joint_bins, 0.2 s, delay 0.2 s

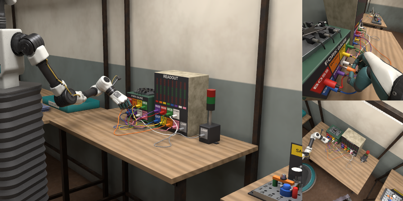R joints 16 19 78 -27 -87 123, 469 -509 933, 43 -23 -87, -47 -88 0, 2, tips 20 34 106, 19 57 108, 6 45 63, -10 44 56, -22 42 51. Torso joints 457. Base. Camera -1423 -1417 1435, 91 36 -21, 37 -93 0

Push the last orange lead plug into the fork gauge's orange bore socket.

127 128 130 129 127 128 0 128 128 128 128 128 128 128 128 128 128 128 128 128 128 128 128 128 128 128
